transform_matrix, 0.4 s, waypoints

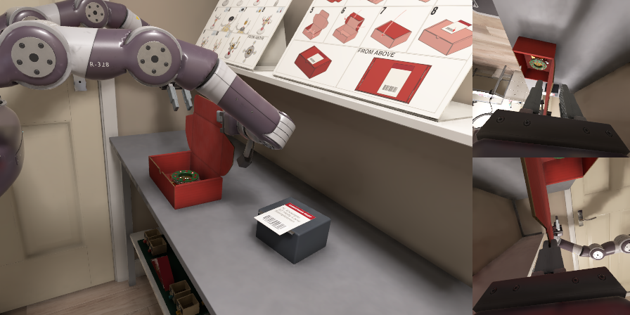R 598 -92 230, 1 99 -14, -100 1 0, 2. L 595 171 198, -2 -67 -74, 100 -1 -1, 35. Base. Camera 189 -820 454, 49 79 -37, 86 -51 7
right matrix: 0.000 -1.000 0.006 0.598 -0.135 0.006 0.991 -0.092 -0.991 -0.001 -0.135 0.230; gripper: 0.002
left matrix: -0.002 1.000 -0.017 0.595 0.739 -0.010 -0.674 0.171 -0.674 -0.014 -0.738 0.198; gripper: 0.035
base: 0.000 0.000 0.000

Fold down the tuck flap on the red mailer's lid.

right matrix: 0.017 -1.000 0.009 0.596 -0.144 0.007 0.990 -0.092 -0.989 -0.018 -0.143 0.229; gripper: 0.001
left matrix: -0.002 1.000 -0.018 0.595 0.739 -0.010 -0.674 0.170 -0.674 -0.015 -0.739 0.198
